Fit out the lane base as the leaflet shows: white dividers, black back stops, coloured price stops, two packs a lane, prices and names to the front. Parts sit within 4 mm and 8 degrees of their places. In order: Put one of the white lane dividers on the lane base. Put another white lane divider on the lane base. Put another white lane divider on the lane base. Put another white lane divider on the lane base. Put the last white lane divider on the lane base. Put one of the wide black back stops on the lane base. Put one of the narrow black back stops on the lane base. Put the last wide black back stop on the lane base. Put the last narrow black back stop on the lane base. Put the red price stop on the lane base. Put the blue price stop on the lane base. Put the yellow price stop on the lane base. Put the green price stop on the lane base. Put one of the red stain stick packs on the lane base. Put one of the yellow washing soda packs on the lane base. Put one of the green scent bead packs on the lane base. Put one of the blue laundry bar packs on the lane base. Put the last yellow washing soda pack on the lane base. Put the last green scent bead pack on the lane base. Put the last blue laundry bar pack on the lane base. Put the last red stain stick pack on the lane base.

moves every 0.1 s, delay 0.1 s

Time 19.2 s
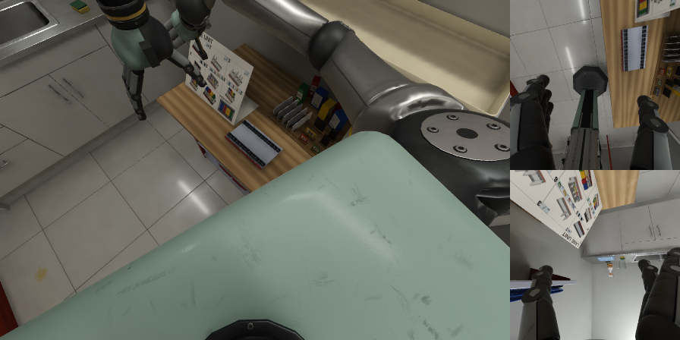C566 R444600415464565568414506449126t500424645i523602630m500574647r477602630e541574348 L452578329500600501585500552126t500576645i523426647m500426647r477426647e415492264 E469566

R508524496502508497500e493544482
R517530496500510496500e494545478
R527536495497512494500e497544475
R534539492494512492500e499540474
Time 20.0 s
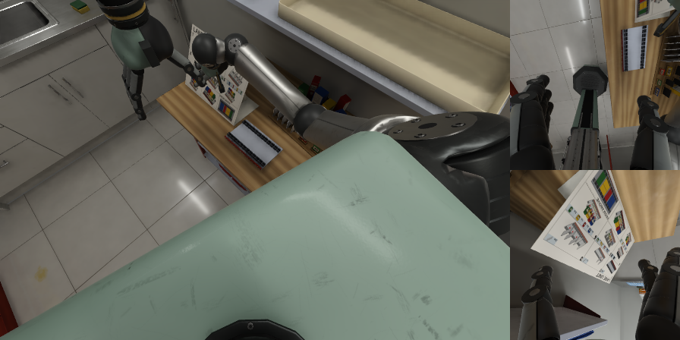C566 R471633408501579561405520476126t500424645i523602630m500574647r477602630e540609325 L452578329500600501585500552126t500576645i523426647m500426647r477426647e414492264 E469566

R541538478487509491500
R534531479489508493500
R527524481491506494500
R519516485493504495500
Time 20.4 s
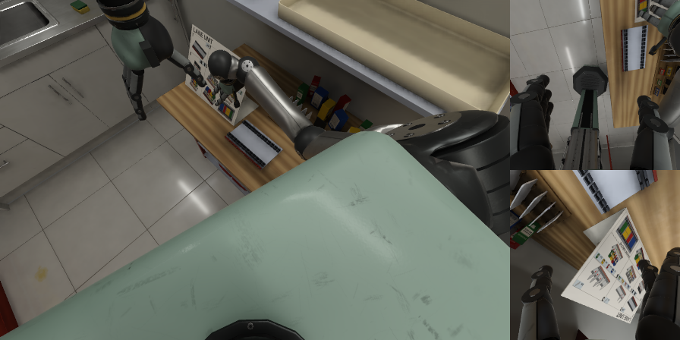C566 R487648400516588545405527482126t500424645i523602630m500574647r477602630e541617316 L452578329500600501585500552126t500576645i523426647m500426647r477426647e414492264 E469566

R511509491496502497500
hold
hold
hold
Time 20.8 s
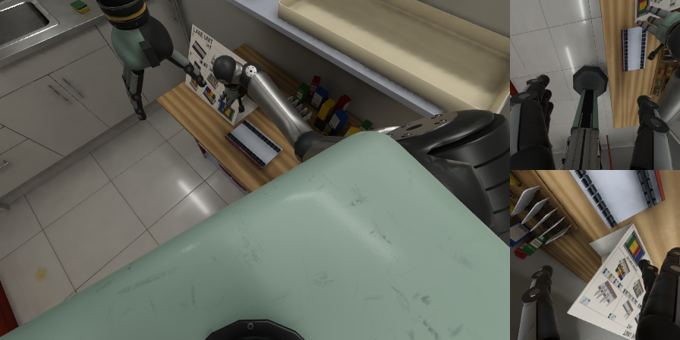C566 R490651398519589542406528483126t500424645i523602630m500574647r477602630e541618315 L452578329500600501585500552126t500576645i523426647m500426647r477426647e414492264 E469566

hold
hold
R500498499
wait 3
R505499497500502501500t500503500i500501499m500497500r500501499
R512501496500505503500t500507500m500493500
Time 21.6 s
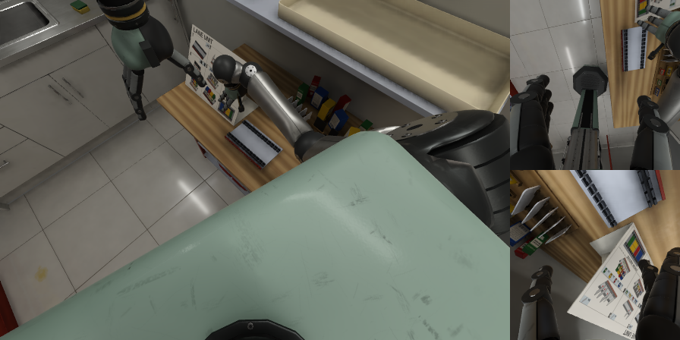C566 R491651398519589542405528484126t500425645i523602630m500573647r477602630e541619314 L452578329500600501585500552126t500576645i523426647m500426647r477426647e414492264 E469566

R522505495500508506500t500510500m500490500
R531509495501512508500t500511500m500490500
R537512494501514510500t500509500m500490500
R540513493500515510500t500508500m500490500
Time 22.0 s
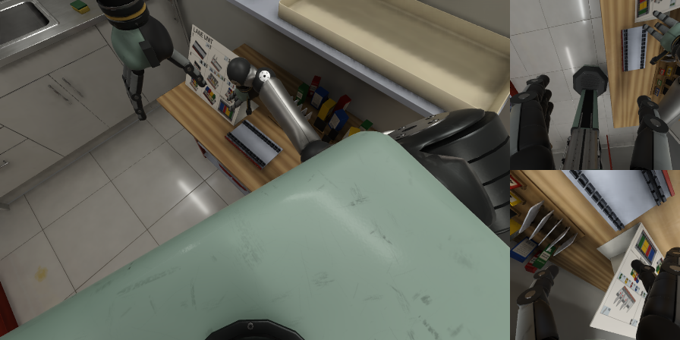C566 R503655396515591539401516500106t500437646i523601631m500560647r477601631e548623307 L452578329500600501585500552126t500576645i523426647m500426647r477426647e414492264 E469566

R540514493500516510500t500506499m500489499
R540514494500516510500t500506499m500489499
R540514495500515510500t500506500m500489500
R541514496500516510500t500507500m500489501
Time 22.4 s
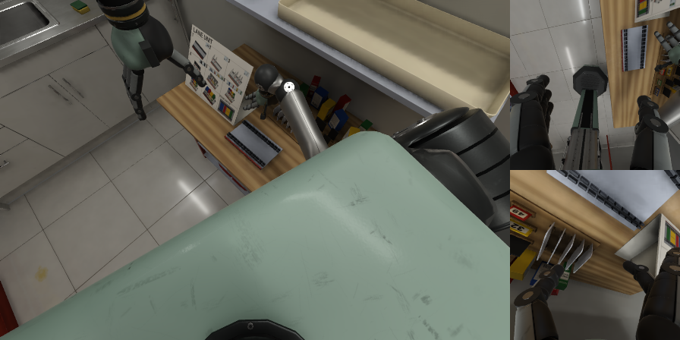C566 R521661394509593536403501523086t500444645i523601631m500547646r477601631e553628296 L452578329500600501585500552126t500576645i523426647m500426647r477426647e414492264 E469566

R540513498500516509500t500508500m500489501
R541513499499516509500t500509500m500488500
R540514501499516510500t500509500m500488500
R539514503499516510500t500509500m500488500
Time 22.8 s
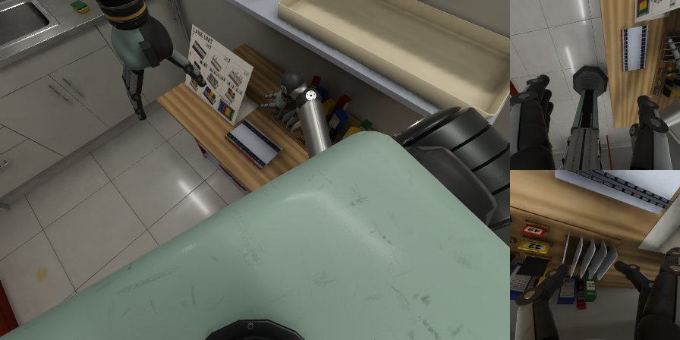C566 R539667394504594533412487546064t500452645i523601631m500534647r477601631e552631289 L452578329500600501585500552126t500576645i523426647m500426647r477426647e414492264 E469566

R538514506499516509500t500509500m500488500
R537514508499515508500t500509500m500488500
R535513509499514508500t500510500m500488500
R529513509499513507500t500511500m500494500
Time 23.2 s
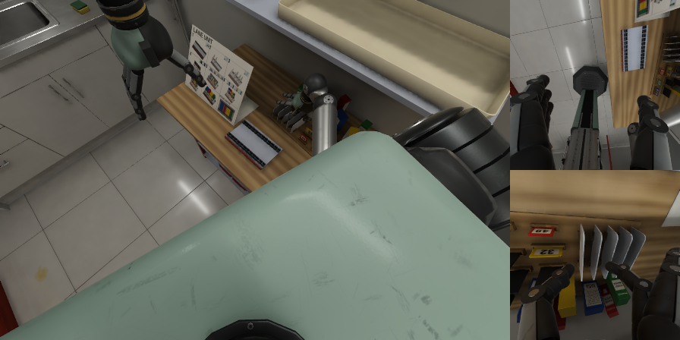C566 R555674398498595531427477564040t500462645i523601631m500520647r477601631e549630291 L452578329500600501585500552126t500576645i523426647m500426647r477426647e414492264 E469566

R519512507500509505500t500512499m500495499
R511509503500505502500t500512499e500499505
R505504500500503501500t500512500e500500502
Rt500512500
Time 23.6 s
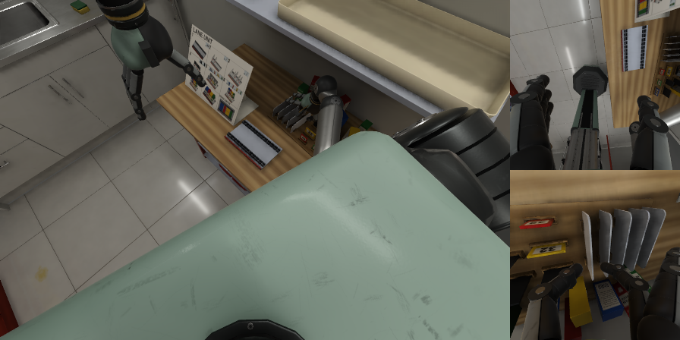C566 R561679400495595531435474572023t500475645i523601631m500515646r477601631e548629293 L452578329500600501585500552126t500576645i523426647m500426647r477426647e414492264 E469566

Rt500506498i500500499m500488496r500500499
Rt500501500i500501499m500499500r500501499
Rt500502500i500502498r500502498
Rt500503499i500503497m500498499r500503497
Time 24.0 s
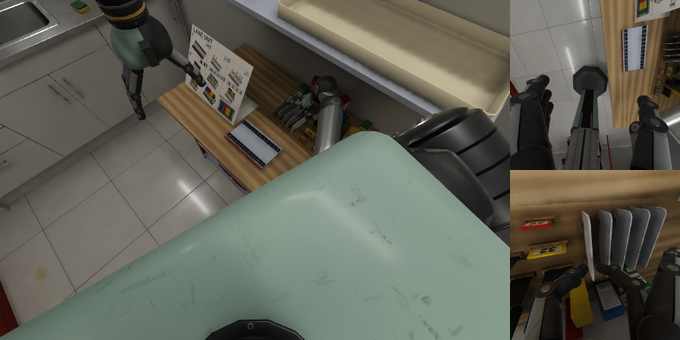C566 R561678400496595531435474572013t500481644i523599632m500512646r477599632e549629293 L452578329500600501585500552126t500576645i523426647m500426647r477426647e414492264 E469566

Rt500512496i500500499m500484493r500500499
Rt500501500i500503497m500502501r500503497
Rt500502500i500503497m500500501
Rt500497502m500511504r500504497
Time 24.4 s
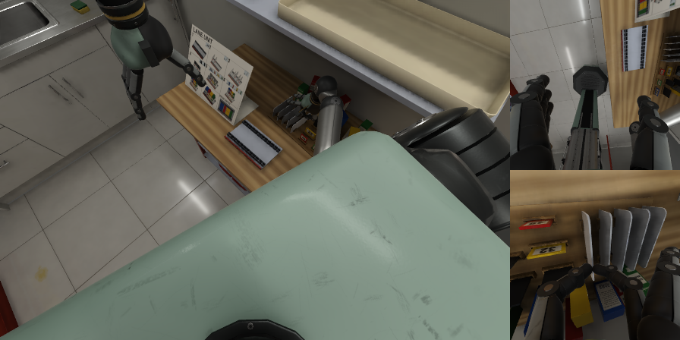C566 R561678400496595531435474572005t500486643i523598634m500508645r477598633e549629293 L452578329500600501585500552126t500576645i523426647m500426647r477426647e414492264 E469566

Rr500504496
R500499499
R501503499r500503497
R501508500
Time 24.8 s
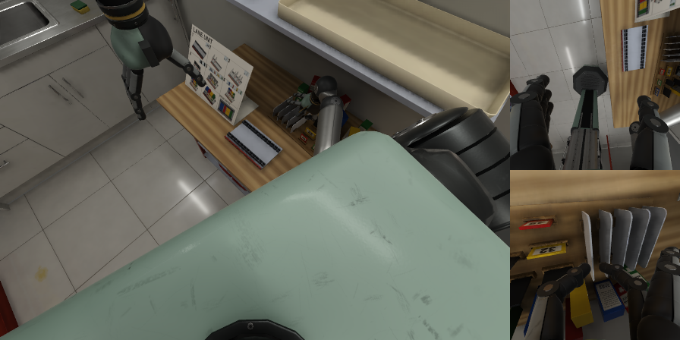C566 R561679400496595531435474572012t500484645i523597634m500514646r477601630e549629293 L452578329500600501585500552126t500576645i523426647m500426647r477426647e414492264 E469566

R500513499
R500516498
R500515498
R500510499t500501500i500505495m500499500
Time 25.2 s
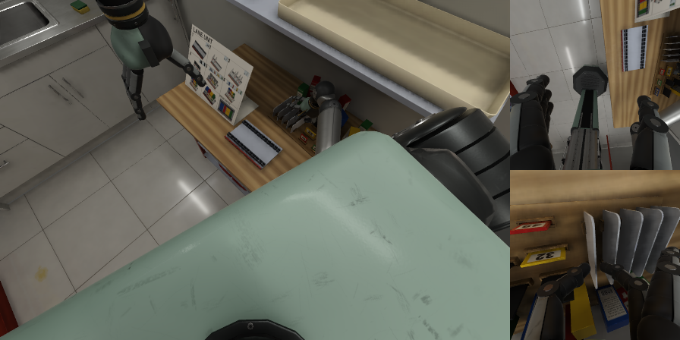C566 R561686400496595531435474572013t500484645i523597634m500514646r477603629e551629293 L452578329500600501585500552126t500576645i523426647m500426647r477426647e414492264 E469566

R499504500t500504500m500496500
R498500500
R498498500t500504500m500496500
Rt500504500m500495500
